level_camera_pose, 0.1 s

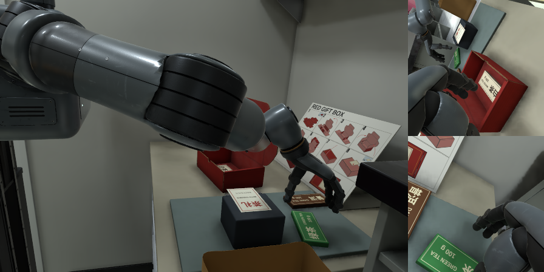R 281 319 588, 0 100 1, 100 1 -8, 88, tips 17 -5 124, 28 99 125, 6 99 125, -17 98 121. L 0 238 1083, 40 91 10, -22 0 98, 96, tips 17 13 122, 29 -106 123, 6 -107 125, -18 -107 121. Base. Camera 1275, 1 27 96, 100 -5 0
R570580397500600501600501492088t500500500i500500500m500500500r500500500 L500560521540591510478500598096t500500500i500500500m500500500r500500500 B500500500

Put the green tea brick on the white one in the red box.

R571581396500600501599500488088t500499500 Li500500501r500500499
